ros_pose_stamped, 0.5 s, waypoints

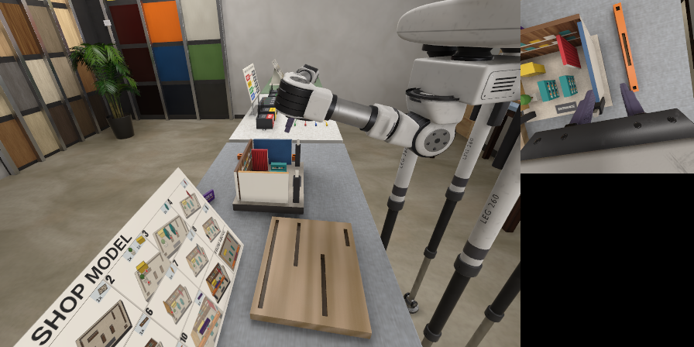R 483 -450 197, 32 -14 -94, -34 -94 3, 46. Base. Camera 778 530 549, -14 -86 -49, -98 19 -5
pose: {position: {x: 0.4829, y: -0.4497, z: 0.1970}, orientation: {x: 0.970, y: -0.166, z: 0.170, w: 0.044}}
gripper: {position: 0.0460}
base: {forward: 0.0000, left: 0.0000, turn_left: 0.000}

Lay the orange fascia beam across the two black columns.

pose: {position: {x: 0.5353, y: -0.5456, z: 0.1572}, orientation: {x: 0.972, y: -0.161, z: 0.156, w: 0.069}}
gripper: {position: 0.0564}
base: {forward: -0.0002, left: -0.0002, turn_left: 0.000}
